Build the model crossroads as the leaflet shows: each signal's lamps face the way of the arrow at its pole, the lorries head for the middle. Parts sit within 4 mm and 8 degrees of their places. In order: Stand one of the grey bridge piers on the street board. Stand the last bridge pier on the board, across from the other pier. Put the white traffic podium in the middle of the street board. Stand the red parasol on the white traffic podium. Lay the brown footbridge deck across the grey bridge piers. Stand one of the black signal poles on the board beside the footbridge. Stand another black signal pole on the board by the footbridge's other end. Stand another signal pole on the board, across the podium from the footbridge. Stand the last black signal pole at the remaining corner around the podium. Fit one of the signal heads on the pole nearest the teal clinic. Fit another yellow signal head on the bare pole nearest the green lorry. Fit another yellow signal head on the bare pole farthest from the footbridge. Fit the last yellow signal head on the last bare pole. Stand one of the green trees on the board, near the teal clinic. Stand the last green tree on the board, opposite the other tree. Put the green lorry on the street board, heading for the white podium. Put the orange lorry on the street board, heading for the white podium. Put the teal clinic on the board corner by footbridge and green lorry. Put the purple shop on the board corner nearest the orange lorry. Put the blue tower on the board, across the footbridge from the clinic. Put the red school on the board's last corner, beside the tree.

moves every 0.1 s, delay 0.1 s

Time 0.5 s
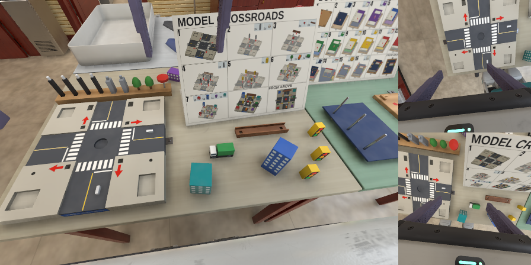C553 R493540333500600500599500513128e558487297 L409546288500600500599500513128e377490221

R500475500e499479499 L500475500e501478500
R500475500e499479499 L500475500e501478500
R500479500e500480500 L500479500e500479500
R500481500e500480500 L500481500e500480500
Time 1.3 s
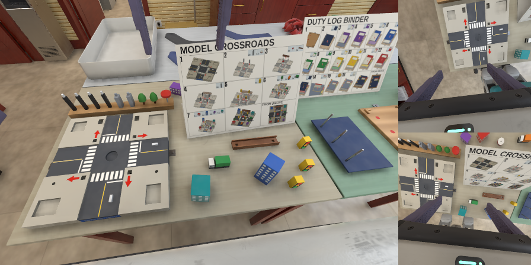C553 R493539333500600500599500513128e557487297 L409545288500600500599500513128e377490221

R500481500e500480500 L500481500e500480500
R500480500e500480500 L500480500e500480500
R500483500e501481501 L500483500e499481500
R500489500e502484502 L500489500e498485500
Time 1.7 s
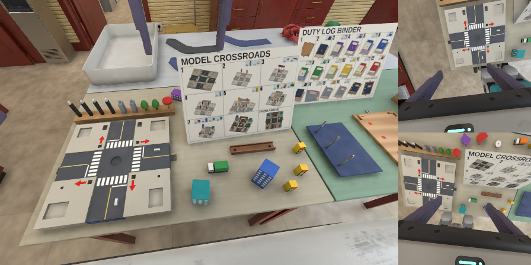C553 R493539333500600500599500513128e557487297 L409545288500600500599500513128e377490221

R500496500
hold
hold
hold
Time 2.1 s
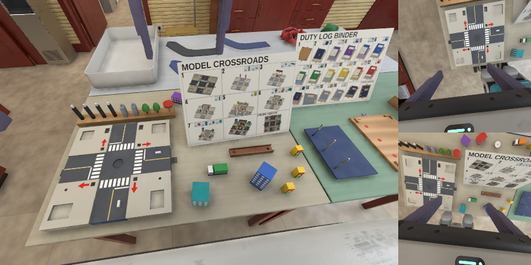C553 R493541333500600500599500513128e558486297 L408547288500600500599500513128e376490221

hold
B499500501
B495500508
B488500520
R499499498 L499499498 B480499533
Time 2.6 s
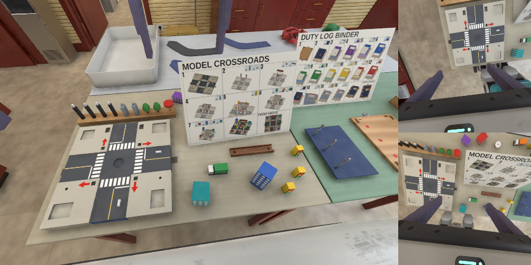C553 R493541332500600500599500513128e558486296 L408547288500600500599500513128e376489221

L499499497 B473499544
R499499498 B467499554
B462498563
R499499499 L499500499 B459497569
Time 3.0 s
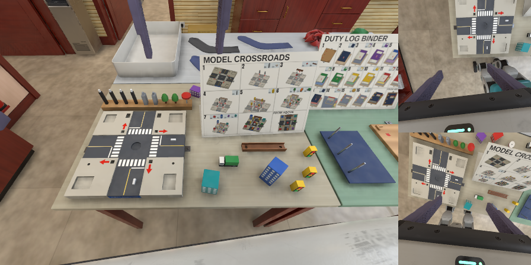C553 R493541332500600500599500513128e558486297 L408547288500600500599500513128e376490221

B457497572
B456497573
B457497572
B459497568
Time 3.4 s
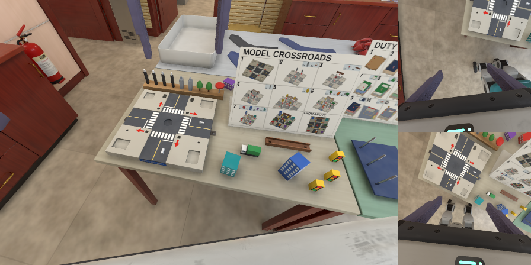C553 R492541332500600500599500513128e557486297 L408547288500600500599500513128e376490221

L501499500 B463498562
B468498554
B474499544
R501501502 B481499532
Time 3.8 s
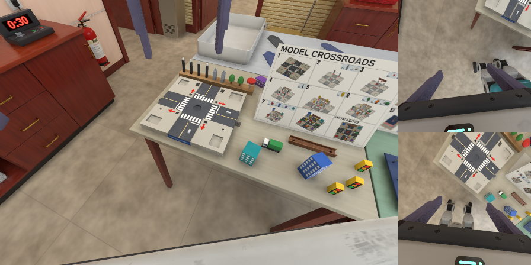C553 R492541332500600500599500513128e557486297 L408547288500600500599500513128e376490221

L501500502 B489500519
R501501502 B497500508
R502501502 L501501503 B507500502
B519500503
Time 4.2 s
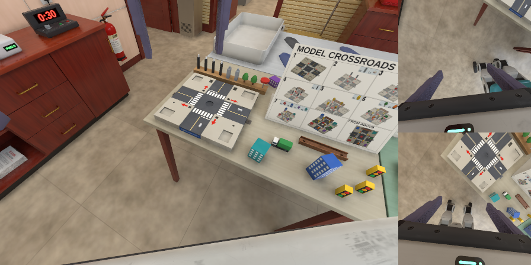C553 R493541333500600500599500513128e557486297 L408547288500600500599500513128e376490221

B531500506
B541500508
B550501510
B557501512
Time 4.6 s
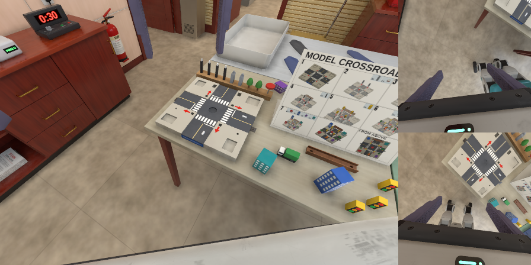C553 R493541333500600500599500513128e558486297 L409547288500600500599500513128e377490221

B561501512
B562501512
B561501512
B557500512
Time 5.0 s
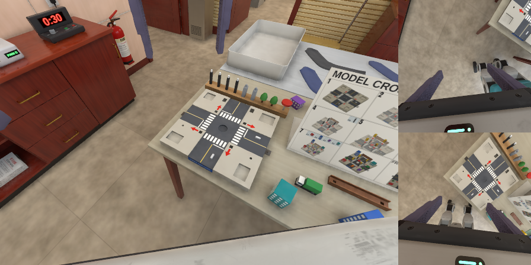C553 R493541333500600500599500513128e558486297 L409547288500600500599500513128e377489221

B551500510
B544500509
B534501507
B523500505
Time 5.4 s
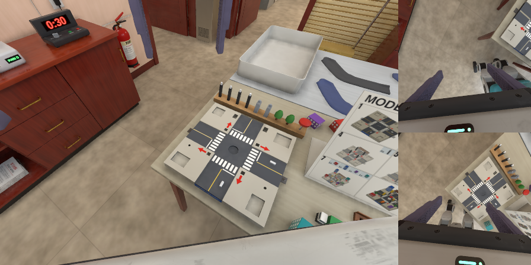C553 R493541333500600500599500513128e558486297 L409547288500600500599500513128e377489221

B511500502
hold
hold
hold
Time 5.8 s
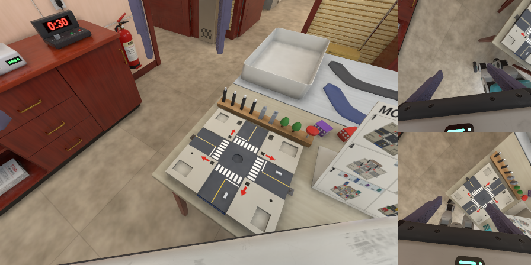C553 R493541333500600500599500513128e558486297 L409547288500600500599500513128e377489221

hold
R508503505500502500500
R516506508500505500500
R524515512500507500500
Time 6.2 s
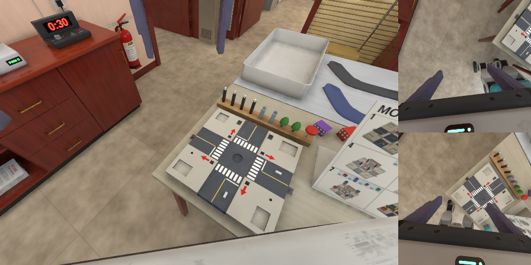C553 R494541333500600500599500512128e559486297 L409547288500600500599500513128e377489221

R529524515500508500460
R532530517500509500460
R535533518500510500460
R536533518500510500500e526511502
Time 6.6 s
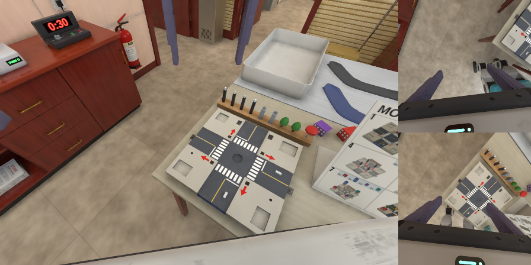C553 R506551340500600500600500500128e570491299 L409547288500600500599500513128e377489221

R536533518500510500460
R535533518500510500460
R536534519500510499465
R536534519500510499500
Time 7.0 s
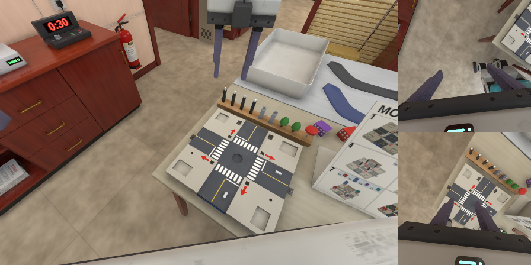C553 R522566348500600500599500484050e581497301 L409547288500600500599500513128e377490221

R535534518500510500500
R535533518501510500500
R536533519501510500500e514514500
R536533519500510500500
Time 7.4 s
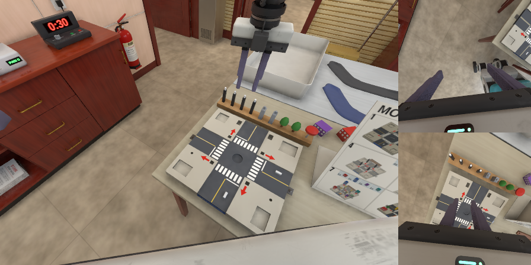C553 R538581356500600500595500469036e589505302 L409547288500600500599500513128e377489221

R535534518500510500500
R535534518501510500500
R534534518501510500500
R530531515500508499500
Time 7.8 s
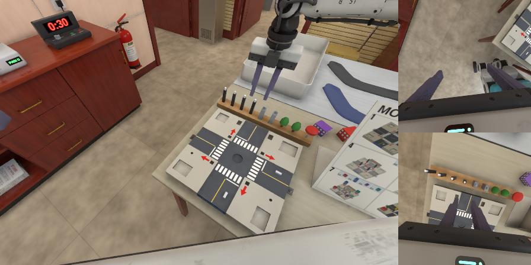C553 R554596364499600500589500454036e594513302 L409547288500600500599500513128e377489221

R523526512500506499500
R514520508501504500500
R507515504501503500500
R503508501
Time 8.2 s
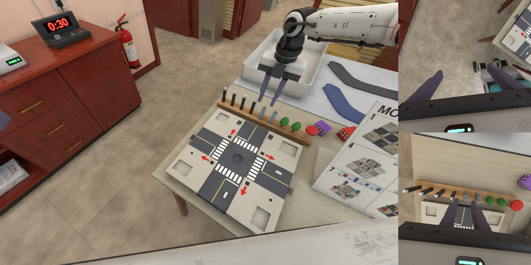C553 R564608370500600499584500445036e594521304 L409547288500600500599500513128e377489221

hold
hold
hold
hold
R500507500
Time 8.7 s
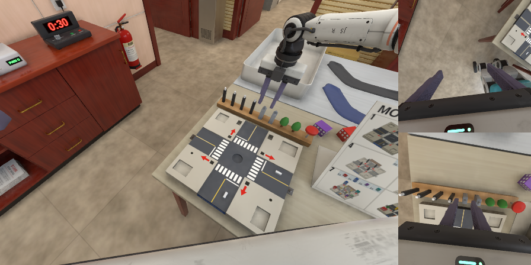C553 R565610370500600500583500444036e594522304 L409547288500600500599500513128e377489221

R500516500
R501523500
R500526500
R500521500
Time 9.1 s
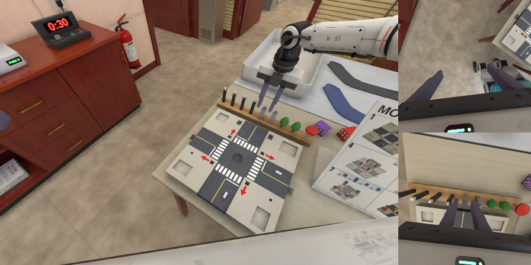C553 R565617370500600500583500444036e594525305 L409547288500600500599500513128e377489221

R500514500501500500464e497503502
R500507500
hold
hold
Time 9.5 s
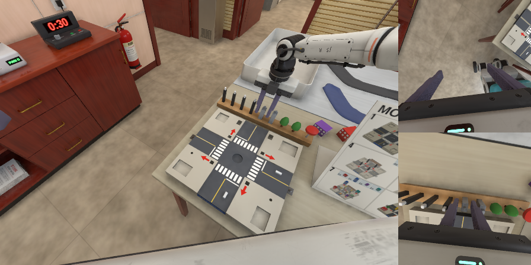C553 R565623370500600500583500444026e592527305 L409547288500600500599500513128e377489221

R500501500
hold
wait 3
R500494500
R500486500
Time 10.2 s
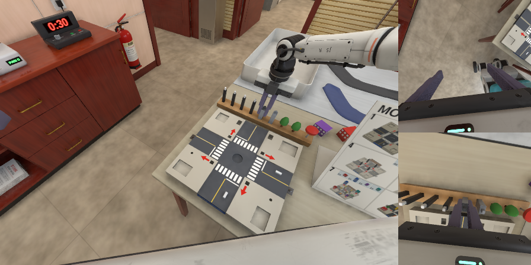C553 R565623370500600500583500444015e592527306 L409547288500600500599500513128e377489221

R500475500499500500500
R499466500
R497458499
R493453497
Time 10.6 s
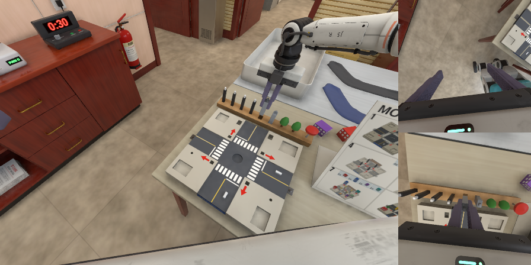C553 R565611370500600500583500444015e594522304 L409547288500600500599500513128e377489221

R484456494
R474466490
R465490487e489487502
R461514486
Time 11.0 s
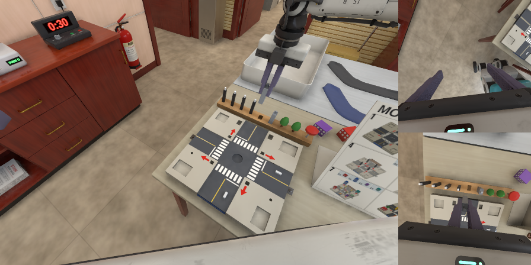C553 R556594367500600500583500444015e594513302 L409547288500600500599500513128e377489221

R465530487
R473537490
R483535494
R492530497
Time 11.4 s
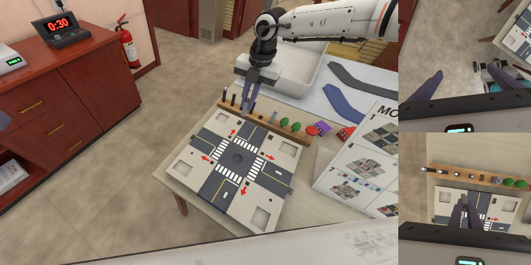C553 R542608361501600499583499444015e587516306 L409547288500600500599500513128e377489221

R497521499
R499513500
R500506500500499500500
hold
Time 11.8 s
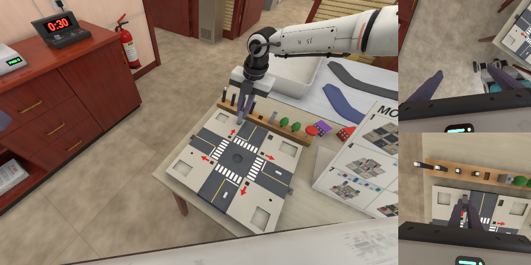C553 R541616361500600499583500445015e586521307 L409547288500600500599500513128e376489221

R500499500
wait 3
R501501500
R501502500501501500500
R501504500
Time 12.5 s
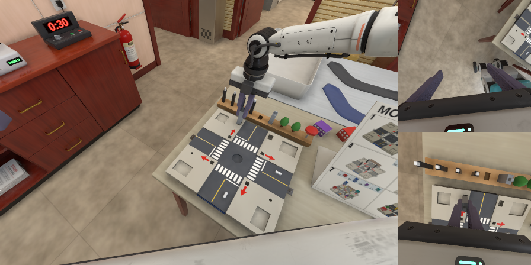C553 R541616361500600499584500445015e586521307 L409547288500600500599500513128e377490221

R500504501
R500505500
R500505500
R501505500
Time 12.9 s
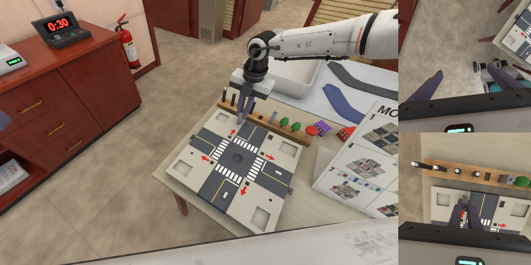C553 R541618361500600500583500444015e586522307 L409547288500600500599500513128e377490221

R500505500
R500505500
R500505500
R500505500
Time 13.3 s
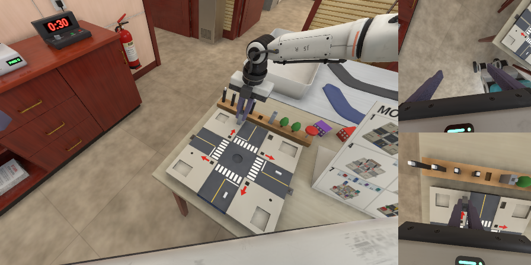C553 R541620361500600500583500444015e586523308 L409547288500600500599500513128e377490221

R500505500
R500504500
hold
hold
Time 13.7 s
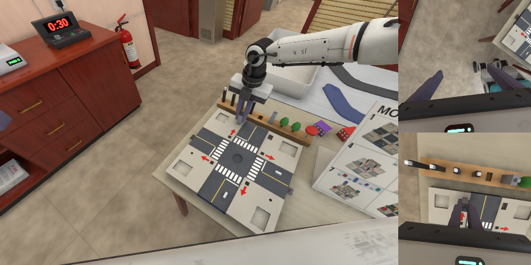C553 R541622361500600500583500444015e585524308 L409547288500600500599500513128e377490221

R500501500500500500515
hold
hold
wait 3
R500496500
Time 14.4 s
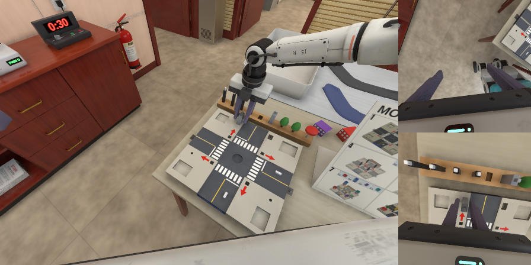C553 R541622361500600500583500444030e585524308 L409547288500600500599500513128e377490221

R500490500
R500480500e501487498
R500471500e503483496
R512471500e510483493
